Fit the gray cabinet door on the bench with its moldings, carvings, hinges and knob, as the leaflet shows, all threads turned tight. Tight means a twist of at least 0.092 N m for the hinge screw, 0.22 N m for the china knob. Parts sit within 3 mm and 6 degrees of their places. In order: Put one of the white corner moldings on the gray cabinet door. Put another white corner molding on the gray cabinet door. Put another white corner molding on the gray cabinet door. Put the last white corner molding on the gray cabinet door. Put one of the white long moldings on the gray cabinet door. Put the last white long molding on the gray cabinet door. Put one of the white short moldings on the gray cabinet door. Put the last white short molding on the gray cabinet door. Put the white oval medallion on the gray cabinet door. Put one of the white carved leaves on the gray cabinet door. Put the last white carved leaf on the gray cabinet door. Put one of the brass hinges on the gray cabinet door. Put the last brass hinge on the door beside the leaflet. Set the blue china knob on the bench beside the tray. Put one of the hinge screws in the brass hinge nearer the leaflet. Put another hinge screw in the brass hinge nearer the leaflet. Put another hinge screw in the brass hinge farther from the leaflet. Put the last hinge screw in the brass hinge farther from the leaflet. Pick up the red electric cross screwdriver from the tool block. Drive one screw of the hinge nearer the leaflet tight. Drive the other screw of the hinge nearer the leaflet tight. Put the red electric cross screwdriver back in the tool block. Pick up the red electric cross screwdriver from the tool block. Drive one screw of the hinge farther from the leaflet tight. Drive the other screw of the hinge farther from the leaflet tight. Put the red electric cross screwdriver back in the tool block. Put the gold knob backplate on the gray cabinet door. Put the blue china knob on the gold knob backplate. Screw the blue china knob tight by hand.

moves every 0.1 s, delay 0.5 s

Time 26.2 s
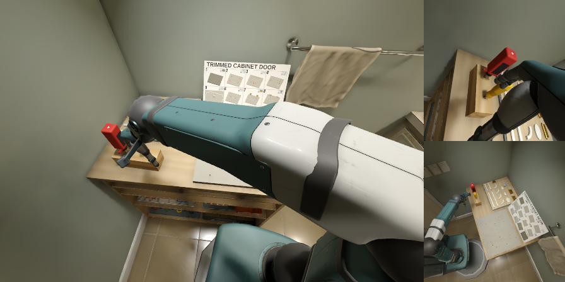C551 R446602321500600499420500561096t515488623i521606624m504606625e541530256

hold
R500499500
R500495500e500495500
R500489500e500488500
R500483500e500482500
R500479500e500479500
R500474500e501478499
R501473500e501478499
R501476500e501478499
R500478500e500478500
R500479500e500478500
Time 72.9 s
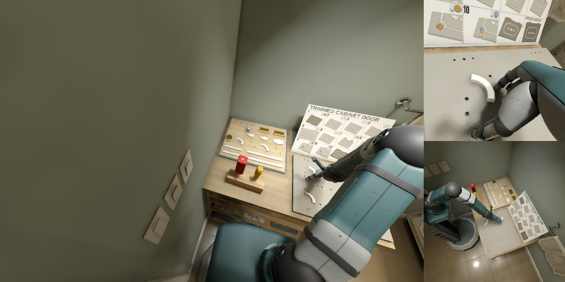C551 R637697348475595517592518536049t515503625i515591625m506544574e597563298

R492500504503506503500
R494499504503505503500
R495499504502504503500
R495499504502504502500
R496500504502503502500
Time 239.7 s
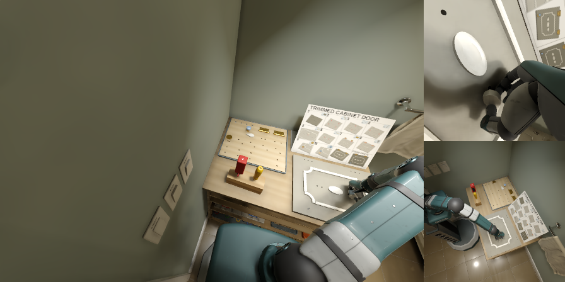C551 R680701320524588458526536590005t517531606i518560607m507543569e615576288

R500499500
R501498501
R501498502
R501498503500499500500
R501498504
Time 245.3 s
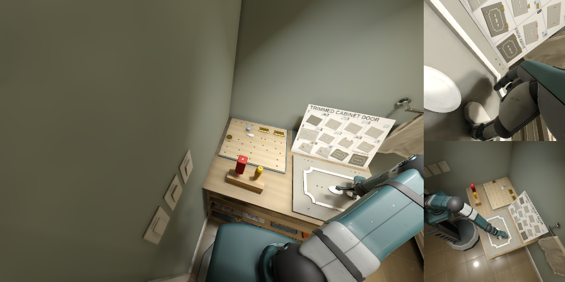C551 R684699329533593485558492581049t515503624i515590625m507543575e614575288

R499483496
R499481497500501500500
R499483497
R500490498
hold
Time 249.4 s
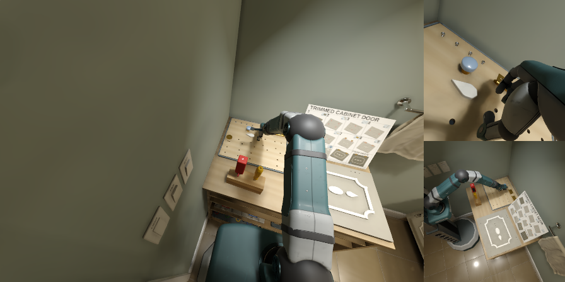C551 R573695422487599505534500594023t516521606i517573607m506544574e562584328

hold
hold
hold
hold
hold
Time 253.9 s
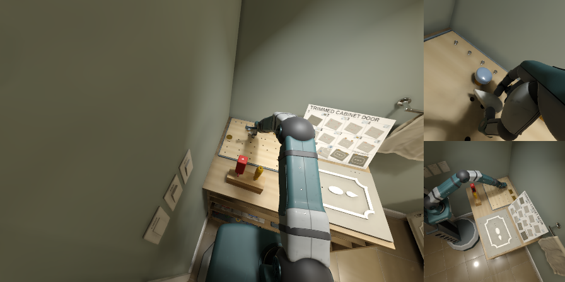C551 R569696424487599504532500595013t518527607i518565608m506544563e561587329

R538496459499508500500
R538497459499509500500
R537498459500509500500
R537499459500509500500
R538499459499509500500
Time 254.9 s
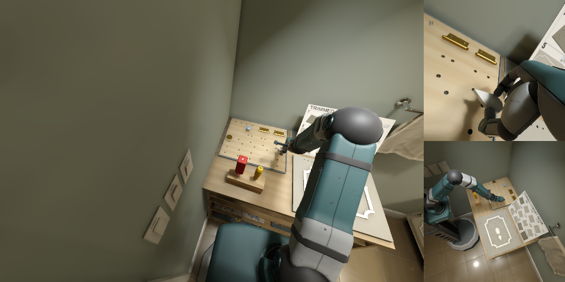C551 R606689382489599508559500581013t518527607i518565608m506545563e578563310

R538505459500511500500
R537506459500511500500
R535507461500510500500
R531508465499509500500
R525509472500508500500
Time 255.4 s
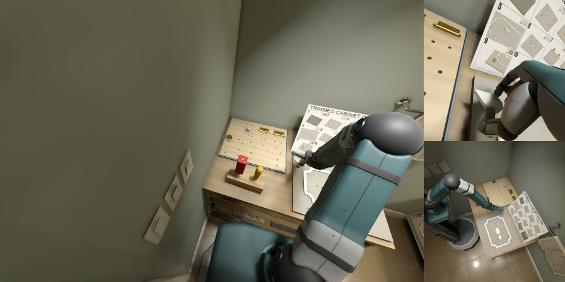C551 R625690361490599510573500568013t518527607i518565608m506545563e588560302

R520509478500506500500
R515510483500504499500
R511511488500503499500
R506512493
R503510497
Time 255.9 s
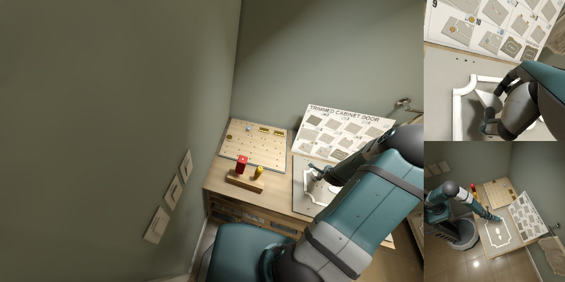C551 R641694343492599511584501554013t518527607i518565608m506545563e598561295

R501509499
R500507500
R500505500
hold
hold
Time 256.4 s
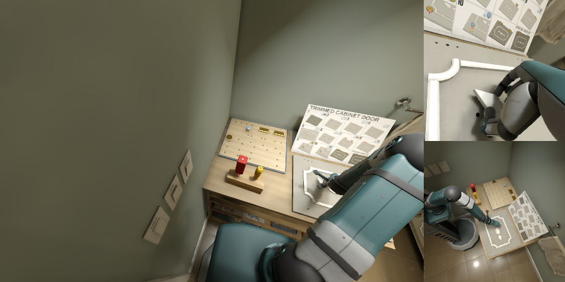C551 R646699338493599512587500550013t518527607i518565608m506545563e602565294

R500500501
R501498500
R501498498
R500499495499500500500
R499501496
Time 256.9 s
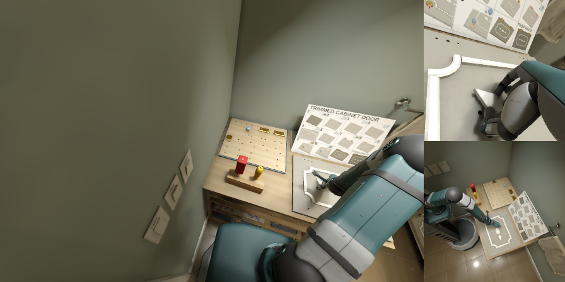C551 R646701338494599512587500550013t518527607i518566608m506545563e604567295

R500503498
R500504499
R500505499
R501505499
hold
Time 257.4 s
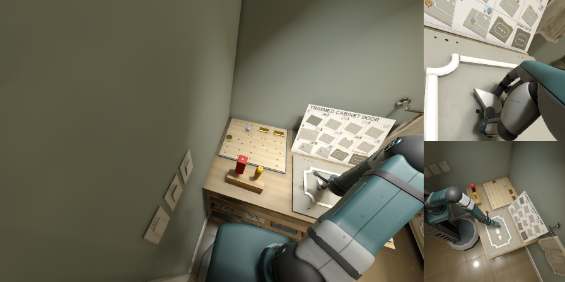C551 R646701337493599511587500550013t518527607i518565608m506545563e603566294

hold
hold
R501501500t498504498i501493497
R501498500
hold
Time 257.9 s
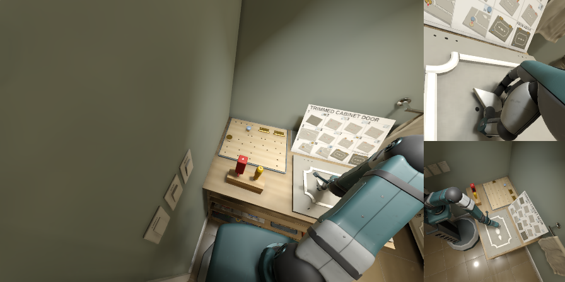C551 R647701337494599511587500550013t518527606i518566608m506545563e604567294

R499499499
R498501499
R499503500
R500504499
R501503499500501500500
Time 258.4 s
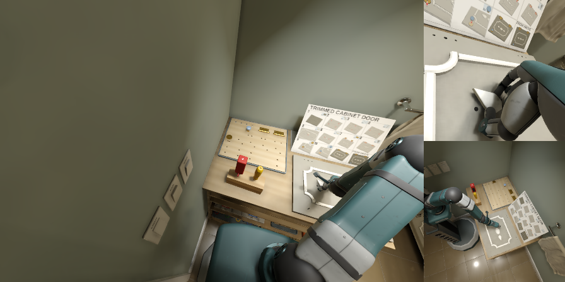C551 R647701336493599511587500550013t517527607i517566608m506545563e603566294

hold
R500502500
hold
hold
R502501501
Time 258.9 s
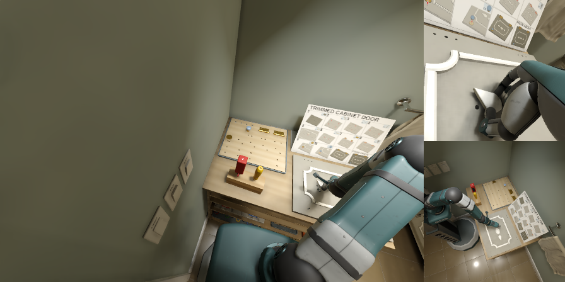C551 R646702336493599511587500550013t517527607i517566608m506545563e604567294

R504500502499499499500t500503499
R504500503496494497500i501494498
R503501503493489495500t500503499i501495498
R502501502492486494500i501496498
R502501502492486494500
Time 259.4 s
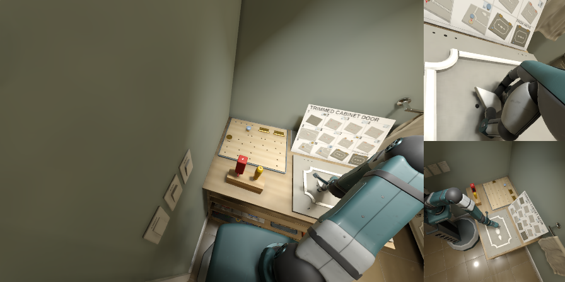C551 R646702336493599511587500549013t517527606i517566608m506545563e604567294

R502501502492486493500
R502501502493485493500t499503498m500500501
R502502502493485492500
R502502501493485492500
R502502501494485491500
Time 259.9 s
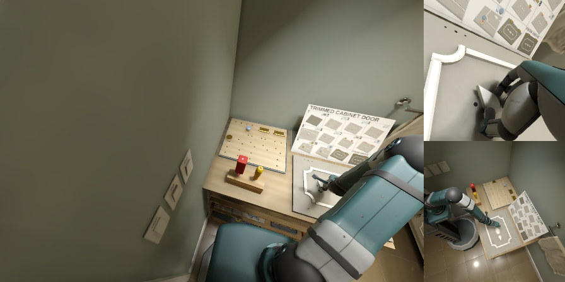C551 R647702336499600501578500562014t517526607i518565608m506545563e604567294

R502501502494486491500
R501501502494486491500
R501502502495486490500
R501502502495487489500
R501502502496487489500
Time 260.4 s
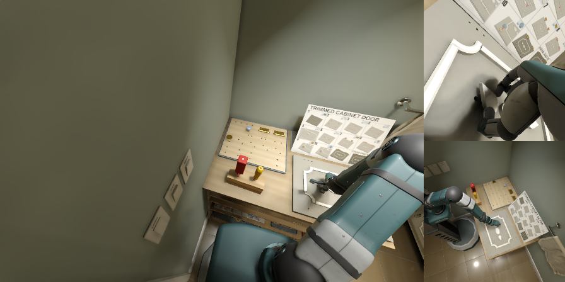C551 R648702335513599489560501580014t518526607i518565607m506545564e603567295

R501502501496489490500
R500503502497490490500
R500503502497490490500
R500503501497490489500
R500502501497490488500
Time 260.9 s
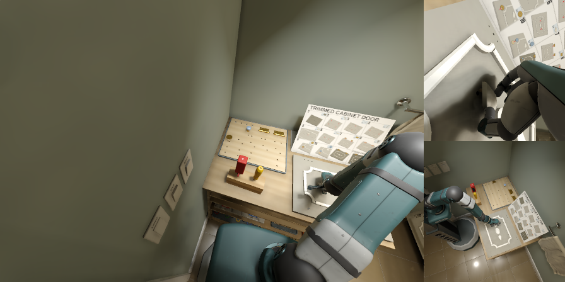C551 R648701336535593486537500593013t518526607i518565607m506545564e603567297

R500502501498491489500
R501502501499498498500
R501502501501505506500
R501502501502508509500
R501502502502507509500
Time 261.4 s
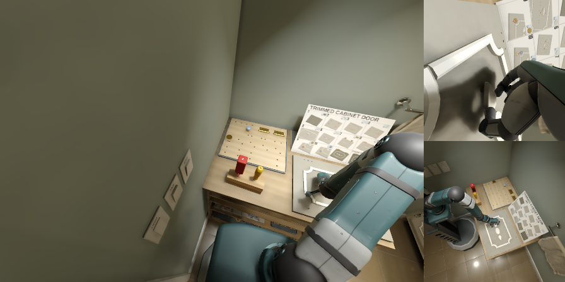C551 R648701336554584489519500598013t517527607i518565607m506545564e603570298

R501501502501505505500
R501501501501502502500
Rt501501499i500497499m500500501
Rt501502499
Rt501501499
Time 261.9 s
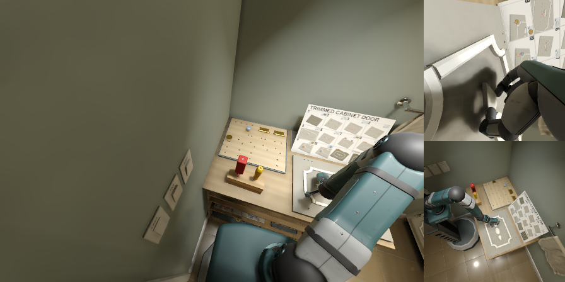C551 R648702336549586488523500597013t516527606i518565607m506545564e603569298

Rt500501500i500499500
Rt500499500i500501500m500500499
Rt500496500i500503500
Rt500494500i500505500
Rt500491501i499509500m500499504
Rt500495500i499507500m500500506
Rm500500506
Rt501501499m500500506
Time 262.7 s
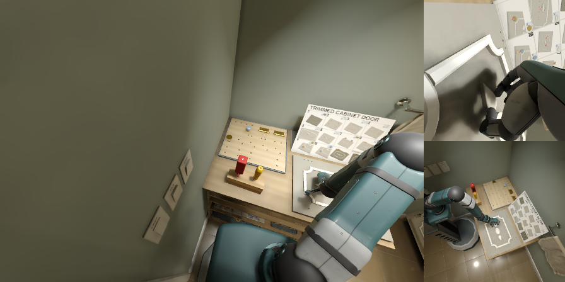C551 R648702336546588487526500597013t516527607i518565607m506545564e602569298

R500499500m500499505
R500497499
R500493499
R500490500
R500485501
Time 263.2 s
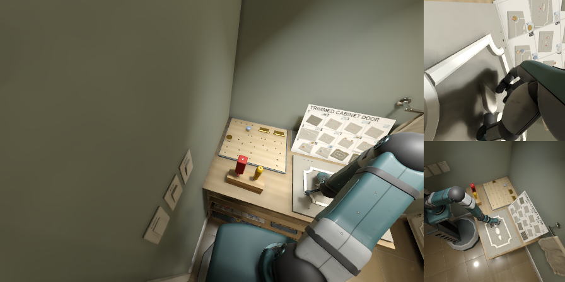C551 R648702336546588487526500597026t516518607i517574607m506544570e603569298

R500482500
R500487500
hold
hold
hold
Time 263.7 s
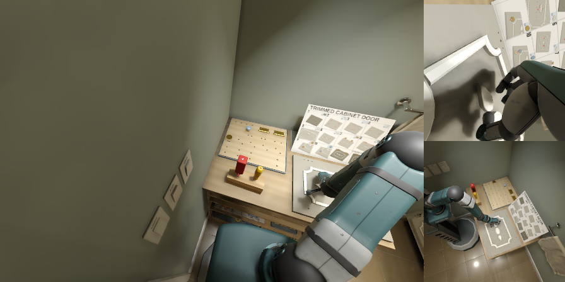C551 R648700336546588487526500597025t517519606i517574607m506543574e601567297

R499492502500501502500t499497500i499503500
R497486506501502504500
R491485518502502506500
R484489530503502509500t500499500
R478493540503502510500
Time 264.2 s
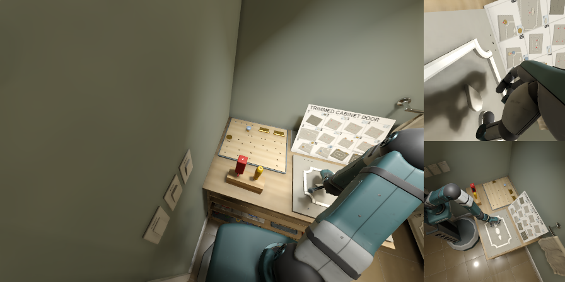C551 R648695336546588487526500597025t517519606i517574607m506543574e599563295

R475495546503501510500
R473497548502500510500
R473498549501500510500
R472499549501500509500
R472500548501500508500
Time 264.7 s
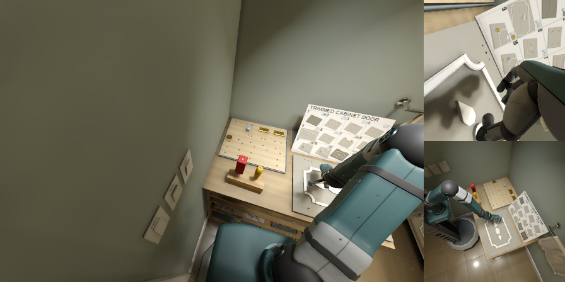C551 R643690345536593489529500596028t516517607i516577607m506543574e593559297

R472501548501500508500
R472502548501501508500
R472502549500501507500
R472502549500500507500
R472503548500500506500
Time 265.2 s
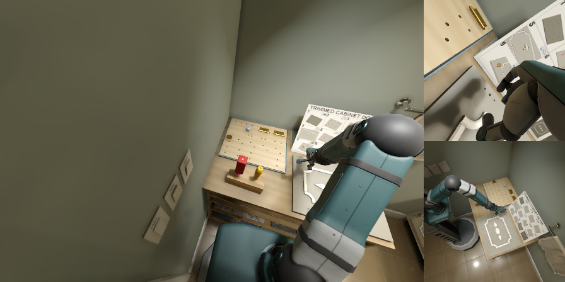C551 R631689367521597491530503595028t516517607i516577607m506543574e587562304

R472504547500500506500
R472505548499500506500
R472505547499500505500
R475506542500500504500
R478505536500500503500
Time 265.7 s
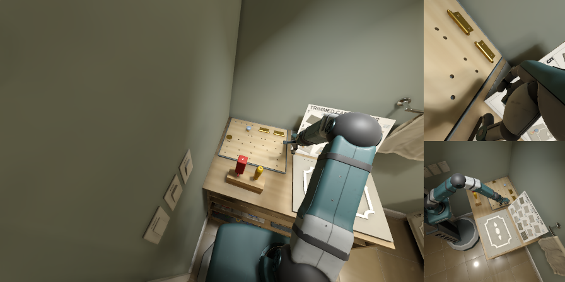C551 R616689392507599490530507595028t516517607i516577607m506543574e581570315

R483505529500499502500
R487504522
R490503516501498500500
R492502512
R496502507
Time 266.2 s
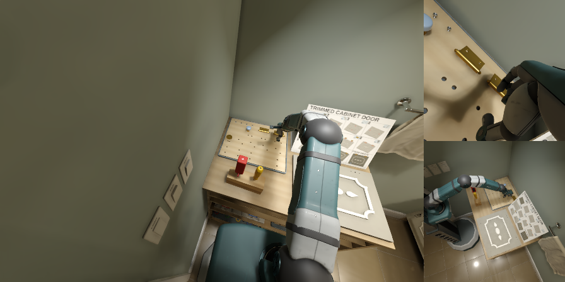C551 R601692418497599488529512595028t516517607i516577607m506543574e574589327

hold
hold
R501499499
R500500500t499496505i499505507
R500502500t500492513i499512518
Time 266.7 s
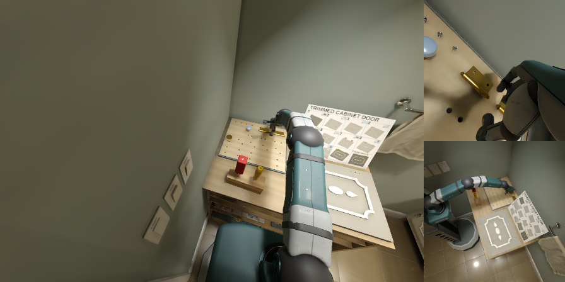C551 R595694428497599488527513596028t516517607i516577607m506543574e572598330

R500504499t498488517i500509516
R500505499t500491512
R500505500t501496505i501501502
R500506500t502499501
R500506499t500499500i500502500
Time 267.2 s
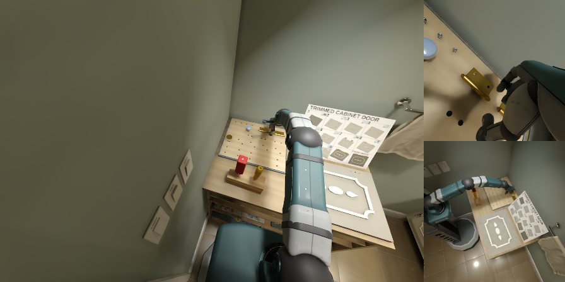C551 R595694428497599488527512596030t516516608i516579609m506543574e572598330

R499505498
R497503496500499500500
R494501493
R490500492500499500500
R486500493500498500500
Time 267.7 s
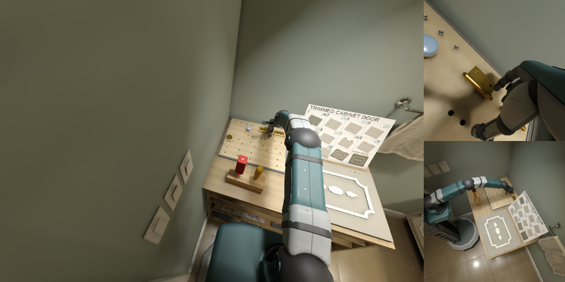C551 R595697428497599488527512596047t516505624i516590625m506543574e572600330

R482499495500497500500
R481500499499497500500i500499500
R483500504500497500500
R486501507500498500500
R489500509500498500500
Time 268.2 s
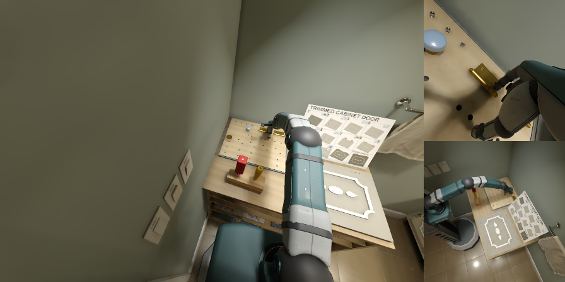C551 R593698425497599488526512596048t515504624i515591625m506543574e571597330

R492500510
R494500510i500498501
R496500509
R497500508500499500500
R498501507i502500500
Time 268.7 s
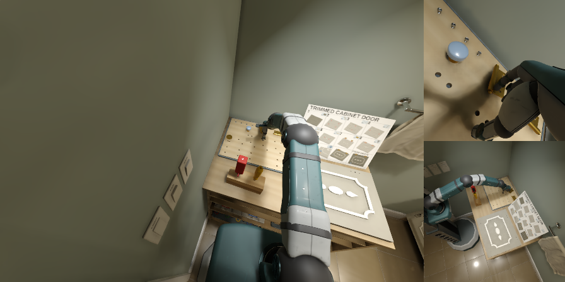C551 R585698426498599488521512597048t515504624i515591625m506543574e567595330

R498501507i502502500
R499500506
R500500505i501502500
hold
R501500501
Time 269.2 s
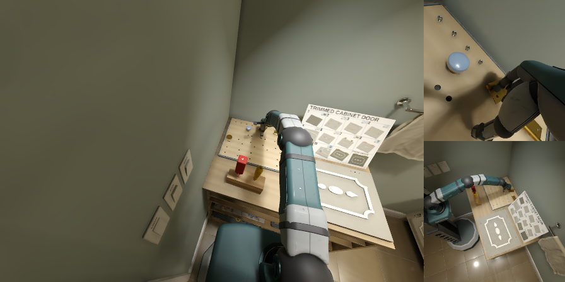C551 R583698430498599488520512597047t515504624i514588626m506543574e566600332

R501497499
R500494497i499501499
R500486498
R500480499i499500500
R500485500
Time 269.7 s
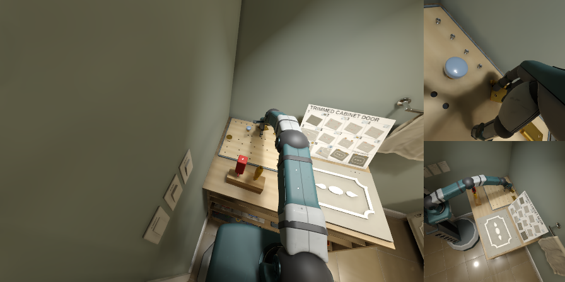C551 R582698433498599488519512597048t516504624i516590626m506543574e566604332

hold
hold
hold
hold
hold
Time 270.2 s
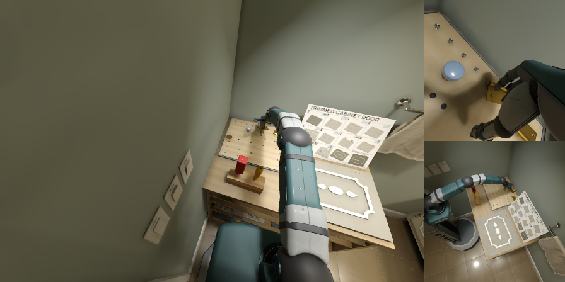C551 R582693432498599488519512597048t515504624i515591625m506543574e566599331

R499500500
R498500499
hold
R500500500
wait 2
R504499505502495497500t500504496i500493491
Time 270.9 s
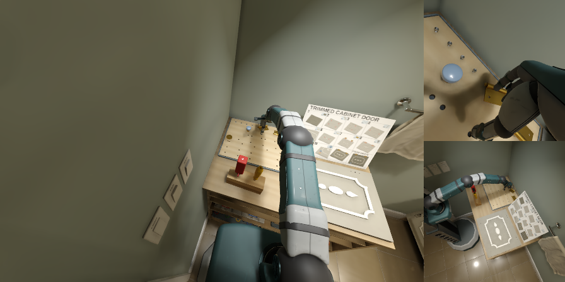C551 R582692432498599488519512597048t515504624i515590626m506543574e566598331

R508499509504490493500t501510489i501489484
R509502511505488491500t501511486i501492488
R509504511505487490500t500509497i501495501m500500499
R509505511506487489500t499499497i500500497m500500501
R509506511506487489500t499503497i500497498m499500500
